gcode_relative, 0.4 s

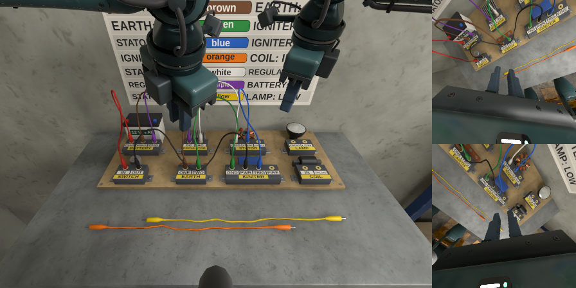R 485 -146 267, 22 2 -98, 86 -48 18, 17. L 424 64 265, 30 12 -95, -65 -70 -30, 17. Base. Head 0 40. Camera 114 0 468, 76 0 -64, 0 -100 0

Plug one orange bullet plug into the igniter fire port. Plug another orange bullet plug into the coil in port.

T1 G91 G1 X-47.7 Y-5.3 Z-5.4 A-11.8 B5.9 C4.7 S16.8
T2 G91 G1 X-21.4 Y69.6 Z-6.6 A10.0 B9.8 C-7.8 S16.9
